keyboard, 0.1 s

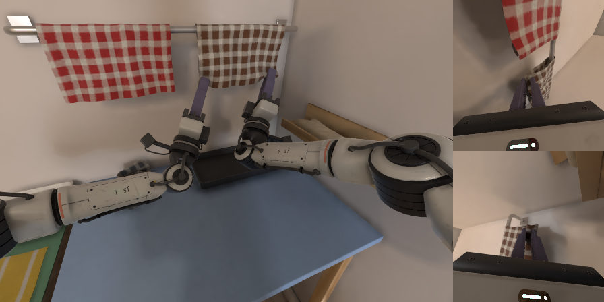R 128 125 616, 27 -56 78, -25 74 62, 13. L -61 134 544, 19 -59 79, 25 -74 -62, 12. Base. Head 0 32. Camera 428, 0 53 85, 100 0 0

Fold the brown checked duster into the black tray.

R> x1
